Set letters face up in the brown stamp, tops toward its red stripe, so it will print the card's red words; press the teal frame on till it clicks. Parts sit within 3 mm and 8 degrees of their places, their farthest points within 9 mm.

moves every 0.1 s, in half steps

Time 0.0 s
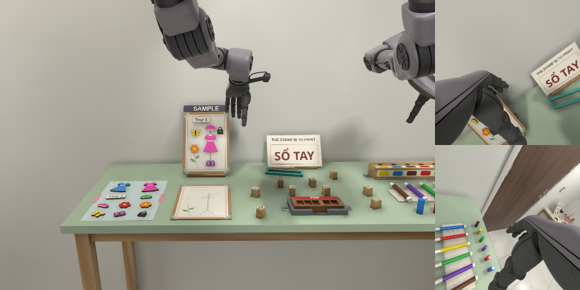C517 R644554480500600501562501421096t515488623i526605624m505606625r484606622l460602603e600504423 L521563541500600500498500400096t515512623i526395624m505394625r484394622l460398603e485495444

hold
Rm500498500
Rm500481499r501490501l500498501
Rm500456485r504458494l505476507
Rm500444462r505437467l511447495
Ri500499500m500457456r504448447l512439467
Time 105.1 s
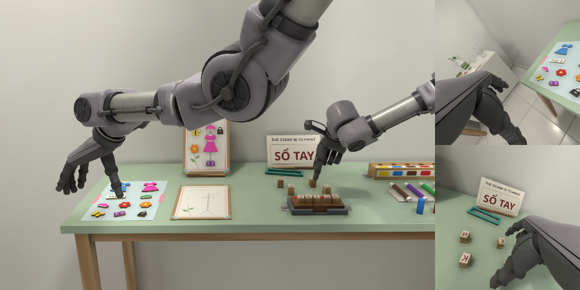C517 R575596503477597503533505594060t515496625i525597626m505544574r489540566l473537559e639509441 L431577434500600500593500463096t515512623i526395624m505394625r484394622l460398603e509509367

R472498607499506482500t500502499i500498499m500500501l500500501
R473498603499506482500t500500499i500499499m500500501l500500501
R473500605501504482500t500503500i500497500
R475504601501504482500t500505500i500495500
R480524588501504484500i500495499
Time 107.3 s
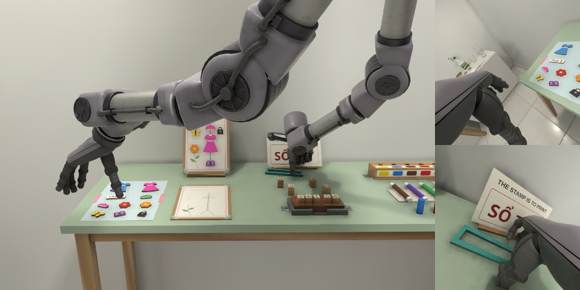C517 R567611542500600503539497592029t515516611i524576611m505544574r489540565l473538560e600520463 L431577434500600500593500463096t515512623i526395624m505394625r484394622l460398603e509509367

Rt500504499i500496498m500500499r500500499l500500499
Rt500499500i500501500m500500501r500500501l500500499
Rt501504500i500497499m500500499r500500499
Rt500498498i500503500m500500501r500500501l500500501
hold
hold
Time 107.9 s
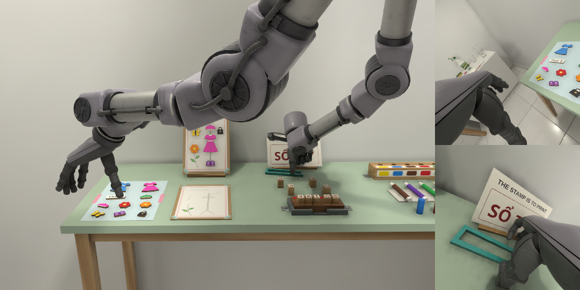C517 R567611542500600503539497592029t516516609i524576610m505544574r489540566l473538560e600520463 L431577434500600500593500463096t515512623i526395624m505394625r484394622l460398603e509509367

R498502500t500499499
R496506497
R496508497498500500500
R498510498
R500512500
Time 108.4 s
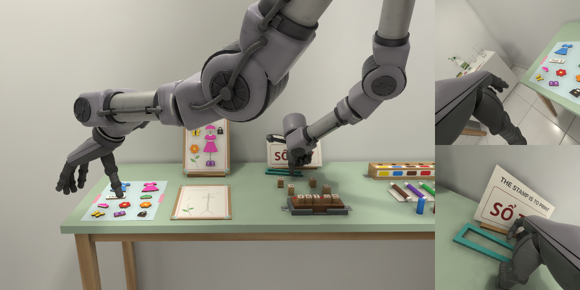C517 R566613541501600502539498592030t516516608i524577610m505544574r489540566l473538560e598520463 L431577434500600500593500463096t515512623i526395624m505394625r484394622l460398603e509509367

R500512498
R500510498
R500510500
hold
R500502500
Ri500501500
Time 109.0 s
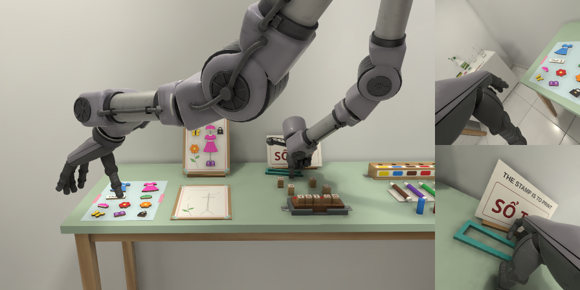C517 R566615541501600502539497592030t516516608i524577610m505544574r489540566l473538560e596521463 L431577434500600500593500463096t515512623i526395624m505394625r484394622l460398603e509509367

hold
Rt500503500i500497500
R500502500t500505500i500495500
hold
Rt500505500i500495500
Rt500504500i500495500
Rt500502500i500498500
Rt500501499i500497498r500500499l500500499
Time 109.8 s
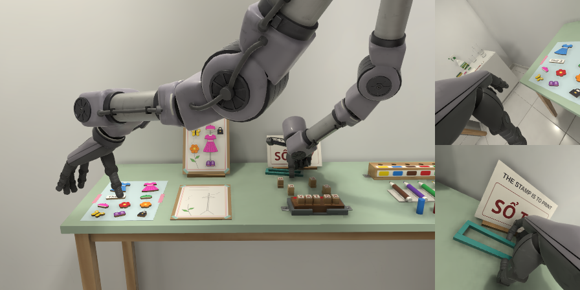C517 R566615542501600503539497592022t515521609i523573610m505544574r489540566l473538560e596521463 L431577434500600500593500463096t515512623i526395624m505394625r484394622l460398603e509509367

Rt501505498i500493497m500500497r500500497l500500497
Rt501509497i499490496
Rt501509498m500500497r500500497
Rt501510498i499491497m500500497r500500497l500500498
Ri499491498m500500497l500500498
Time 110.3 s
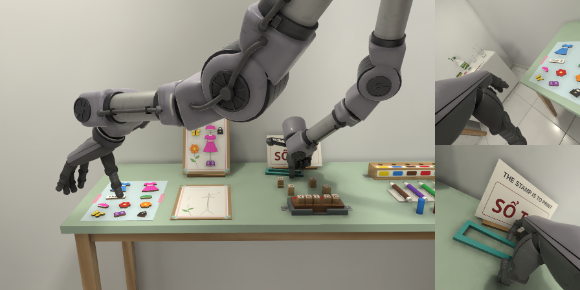C517 R566615541501600503539497592021t515522608i523571609m505544571r489540563l473538557e596521463 L431577434500600500593500463096t515512623i526395624m505394625r484394622l460398603e509509367

Rm500500497r500500497l500500498
Rm500500497r500501497l500500498
hold
Ri499490497m500500497r500501497l500501498
hold
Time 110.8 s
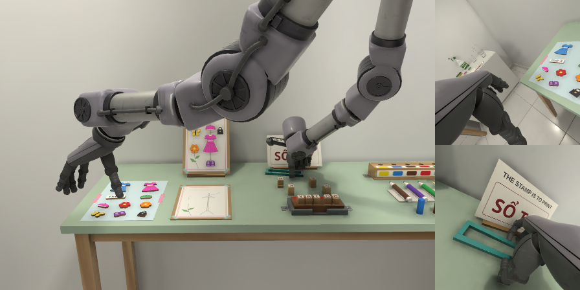C517 R566615541500600502539498592021t515522608i523571609m505544566r488541558l473538554e596521463 L431577434500600500593500463096t515512623i526395624m505394625r484394622l460398603e509509367

R500500500m500500497r500501498l500501498
R500494500
R502486500
R502482502m500501499r500501500l500501499
R500474500
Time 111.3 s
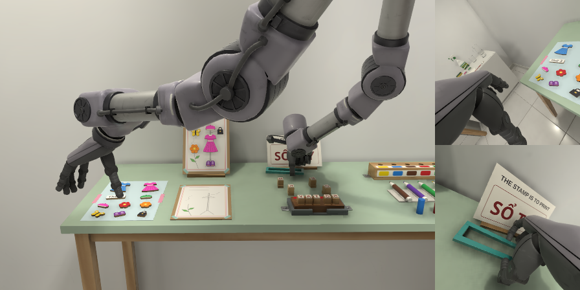C517 R566613541501600502539498592021t515522608i523571609m505544563r488542556l473539552e598520463 L431577434500600500593500463096t515512623i526395624m505394625r484394622l460398603e509509367

R498460500
R504448487
R508444463500496500500
R511456433500494500500
R514476413500492500500
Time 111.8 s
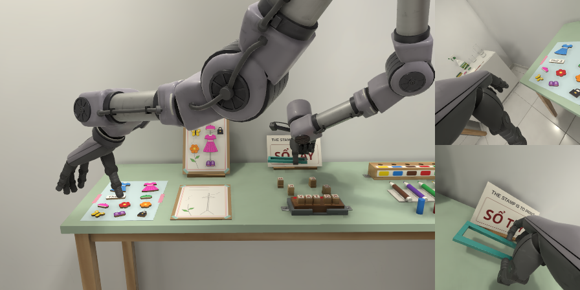C517 R567600534501600503537497593021t515522608i523571609m505545563r488543556l472540551e614518460 L431577434500600500593500463096t515512623i526395624m505394625r484394622l460398603e509509367

R516492403500490500500
R516500399500490500500
R516502401498492500500
R514502401498490500500
R516502401500490500500
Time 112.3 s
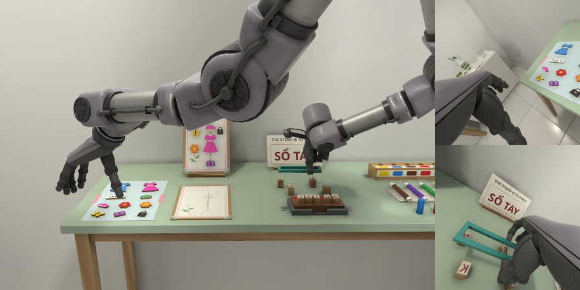C517 R572599507501600503529497596021t515522608i523571609m505545563r488543556l472540551e627517441 L431577434500600500593500463096t515512623i526395624m505394625r484394622l460398603e509509367

R516502399500490502500
R515500405500492502500
R514502413500492500500
R513504421498492500500
R511506435498494500500
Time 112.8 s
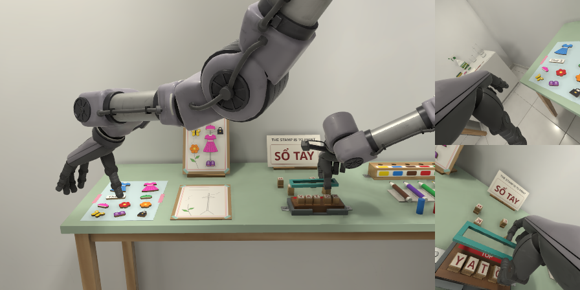C517 R576599482500600503521497598021t515522608i523571609m505545563r488543556l472540551e632513419 L431577434500600500593500463096t515512623i526395624m505394625r484394622l460398603e509509367

R507510455500496500500
R504518476
R501518492500498502500
hold
R500502500
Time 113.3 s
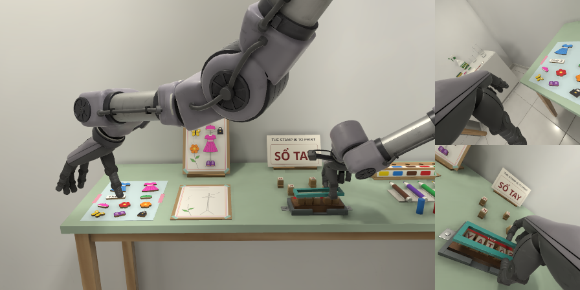C517 R577603475500600503518497598021t515522608i523571609m505545563r488543556l472540551e632513413 L431577434500600500593500463096t515512623i526395624m505394625r484394622l460398603e509509367

hold
hold
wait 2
R500504500499504504500
R500506498
R502506498500502502500
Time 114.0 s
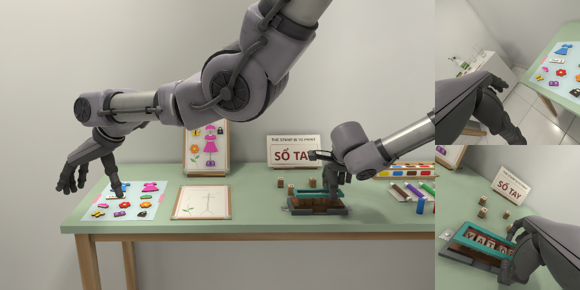C517 R577604475498600503520498598021t515522608i523571609m505545563r488543556l472540551e632513413 L431577434500600500593500463096t515512623i526395624m505394625r484394622l460398603e509509367

R500508500
R500510502
R500510500
R500510500
R500510500
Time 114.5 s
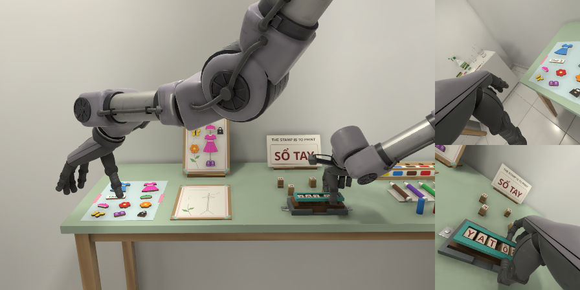C517 R577606475498600503520498598021t515522608i523571609m505545563r488543556l472540551e631513414 L431577434500600500593500463096t515512623i526395624m505394625r484394622l460398603e509509367

R498510500
R500512500
R500510500
R500508500
hold
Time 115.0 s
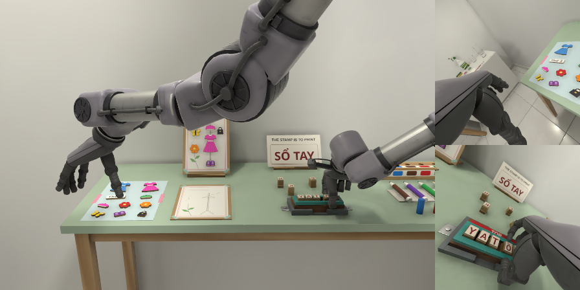C517 R577609475498600503520498598021t515522608i523571609m505545563r488543556l472540551e630514415 L431577434500600500593500463096t515512623i526395624m505394625r484394622l460398603e509509367

hold
R500502500t502508498i499492497
Rt501503499i500497499
Rt500499500i500500501
R500498500i500501500
R500492500t500499500i500501500
R500488500500502500500t500499500
R496486501500506498500t500498500i500501500
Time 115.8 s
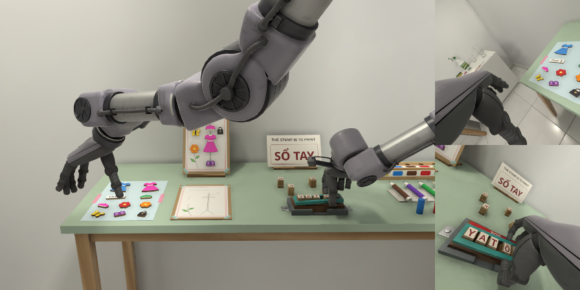C517 R577607475498600503522498598024t515520608i523573610m505545563r488543556l472540551e630514414 L431577434500600500593500463096t515512623i526395624m505394625r484394622l460398603e509509367

R488486502499508496500
R477490502499506496500
R471496501m500499504r500499503l500499503
R471500501m500498507r500498506l500499504
R480500501t501503500i500498500m500499511r500497510l501498508
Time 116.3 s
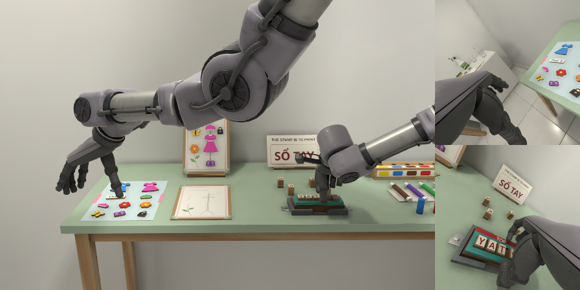C517 R570605475500600502525498597025t515519608i523574610m505543568r488541560l473539554e625517414 L431577434500600500593500463096t515512623i526395624m505394625r484394622l460398603e509509367

R490502500t501506500i500495500r500498507
hold
R500502500i499495500
R500502502i500496500
R500504502t500501500
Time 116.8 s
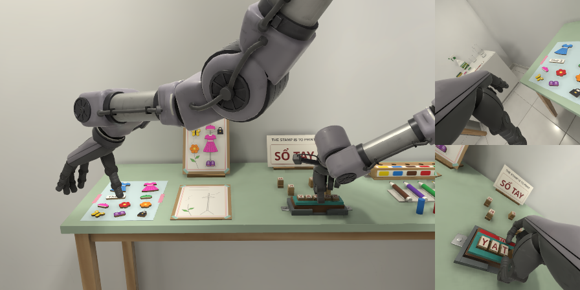C517 R570606475500600502525498597016t516525608i523567610m505543574r489540566l473537559e624517414 L431577434500600500593500463096t515512623i526395624m505394625r484394622l460398603e509509367

R500504500t500501500
R500506500t500503500
R500510500t500501499i500496498
R500512500t500506498i499492497m500500497r500501498l500500498
R500516498t501510497i499489495r500500497
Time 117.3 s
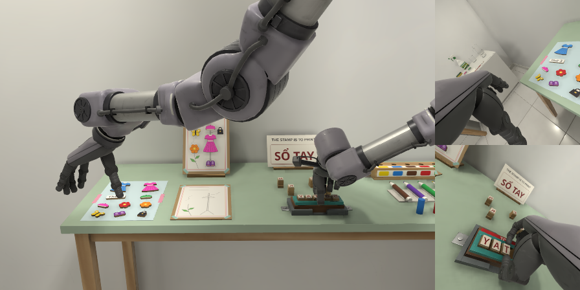C517 R570607475500600502525498597012t515526606i522563608m505543574r489540565l473537559e623518414 L431577434500600500593500463096t515512623i526395624m505394625r484394622l460398603e509509367

R500520498t501511498m500500497l500500497
R502522498t501506500i499494498m500500497r500500497
Rt501501503i500499502m500500497r500500497l500500498
Rt500498503i500501502m500500497l500500498
Rm500500497r500501498l500501498
Ri500501502m500500499r500501500l500501499
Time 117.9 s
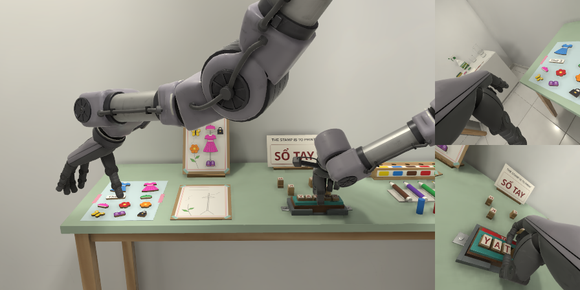C517 R569608475499600502525498597009t515529605i522561606m505544568r489540560l473538555e623518414 L431577434500600500593500463096t515512623i526395624m505394625r484394622l460398603e509509367

R503522496m500500501r500501501l500501501
R503524496t501500503i500500502m500500502
R502526498t501501503i500499502m500501500r500500499l500501500
R502530498t501502503i500498502m500501498r500501498l500501498
R502532498m500500497r500501497
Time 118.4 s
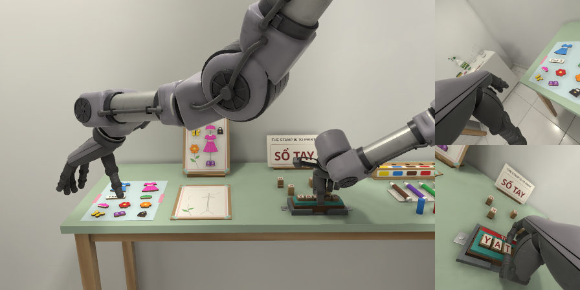C517 R569608475499600502525498597009t515529604i522561606m505544567r488542559l473539554e623518414 L431578434500600500593500463096t515512623i526395624m505394625r484394622l460398603e509509366

R502534498t501501503m500500497l500501498
Ri500498502r500500498l500500498
Rt501500503i500499502r500500499l500500499
hold
R502530498r500500501
R502512498t501501503i500497502
R502488498t501501502i500497501r500500499
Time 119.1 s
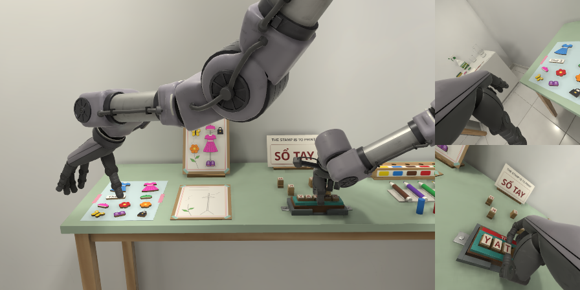C517 R569608475499600502525498597009t515529605i522561607m505544565r488542558l472540552e623518414 L431578434500600500593500463096t515512623i526395624m505394625r484394622l460398603e509509367

R502456498t500500499i500499499r500500499
R502424498i500501498
R507408497501502504500t499496499i500506500m500499503r500499503l500499502
R513410494500504510500t500492503i501510502m500499506r500499505l500499504
R531432487499506518500t500488504i501513502m500499507r500498506l500498505
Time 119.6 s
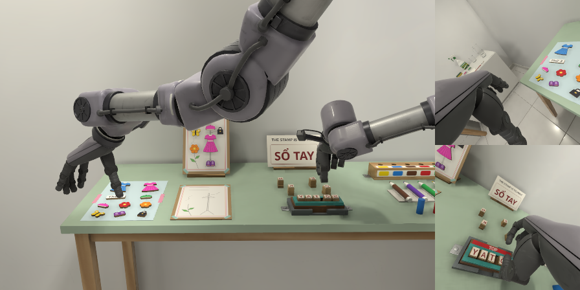C517 R571589474496600502526499596013t515526606i523565607m505543567r488541560l473539554e631512409 L431577434500600500593500463096t515512623i526395624m505394625r484394622l460398603e509509367

R544458481499508528500t500488505i501513504m500500506r500499505l500499504
R546480479501510531500t500488508i501513508r500499504l500499503
R535496481500508524500t500488512i501510511l500500502
R520502489500504514500t500489513i501512514m500500501
Rt500488509r500500501
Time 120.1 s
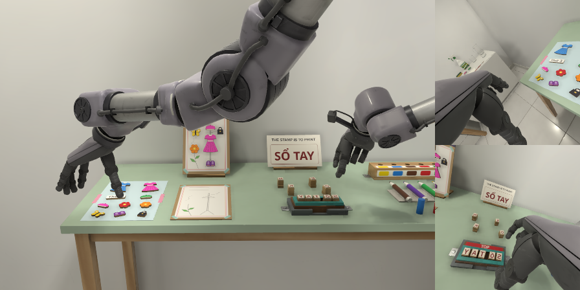C517 R580583470475597503532505595043t515507620i524585621m505543573r489540565l473538559e646499406 L431577434500600500593500463096t515512623i526395624m505394625r484394622l460398603e509509367

Rt500489505i501511505
Rt500490502i501510501
Rt500490499i501512499
Rt500492498i501509499
hold
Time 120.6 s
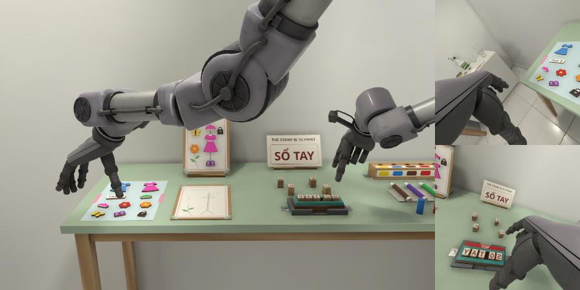C517 R580583470475597503532505595068t515491624i526603625m505543574r489540566l473538559e646499406 L431577434500600500593500463096t515512623i526395624m505394625r484394622l460398603e509509367

hold
hold
hold
hold
hold
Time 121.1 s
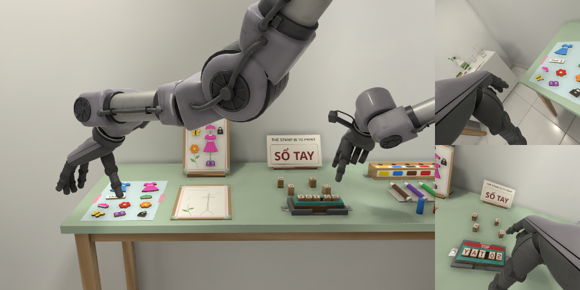C517 R580583470475597503532505595070t515488623i526603625m505543574r489540566l473538559e646499406 L431577434500600500593500463096t515512623i526395624m505394625r484394622l460398603e509509367

hold
hold
hold
hold
hold
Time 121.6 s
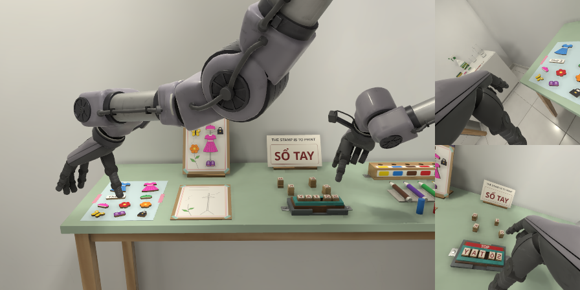C517 R580583470475597503532506595070t515488623i526603625m505543574r489540566l473538559e646499406 L431577434500600500593500463096t515512623i526395624m505394625r484394622l460398603e509509367

done
